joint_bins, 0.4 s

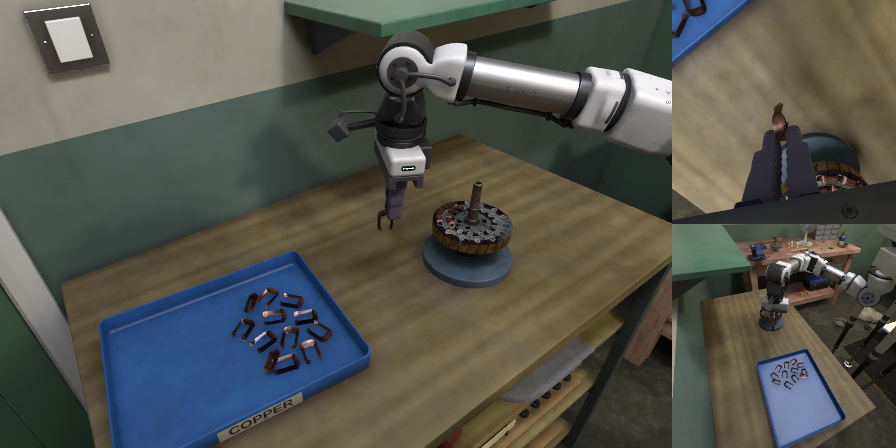R joints 45 98 -78 105 -81 96 -21, 729 69 145, 6 2 -100, 99 -14 6, 7. Torso joints 564. Base. Camera 202 284 522, 79 -18 -58, -26 -97 -5

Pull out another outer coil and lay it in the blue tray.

86 132 115 133 105 116 172 0 127 128 128 128
